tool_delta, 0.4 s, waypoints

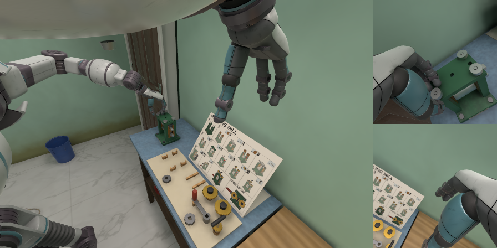R 121 155 302, 0 100 0, 83 0 55, 119, tips 21 -14 152, 30 130 154, 6 130 155. L -190 533 938, 0 100 -2, -88 -1 -48, 30, tips 22 -32 154, 34 -83 155, 9 -83 154. Camera 721, -1 56 83, 100 1 0

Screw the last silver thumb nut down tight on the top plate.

R500500500t500500500 L502499500501500409501t500500500m500499500
